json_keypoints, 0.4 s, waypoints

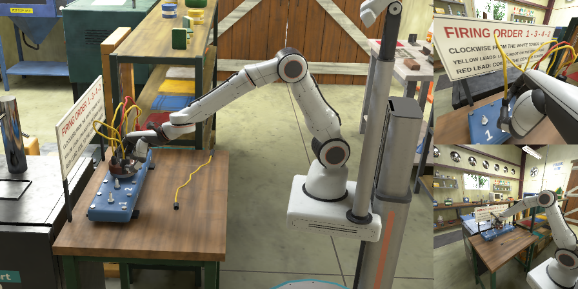R 785 199 171, 38 40 -84, 81 -58 9, 4, tips 26 48 154, 26 82 156, 9 64 89, -14 61 80, -31 59 72. Base. Camera 121 1640 1007, 20 -88 -43, -97 -23 2
{"arm": {"points": [740.1, 151.4, 271.3, 775.6, 205.9, 169.8, 794.9, 192.0, 171.9], "thumb": [25.7, 47.9, 154.4], "index": [25.6, 81.8, 156.5], "middle": [9.5, 64.2, 88.6], "ring": [-14.1, 61.1, 79.6], "little": [-31.2, 59.4, 72.2]}, "base": [0.0, 0.0, 0.000]}

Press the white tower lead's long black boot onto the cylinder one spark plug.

{"arm": {"points": [768.8, 212.3, 247.6, 804.9, 270.5, 148.6, 820.2, 257.6, 148.6], "thumb": [26.8, 65.1, 146.5], "index": [29.5, 65.2, 147.4], "middle": [9.5, 64.2, 88.5], "ring": [-14.3, 61.5, 79.4], "little": [-30.7, 59.3, 72.2]}}
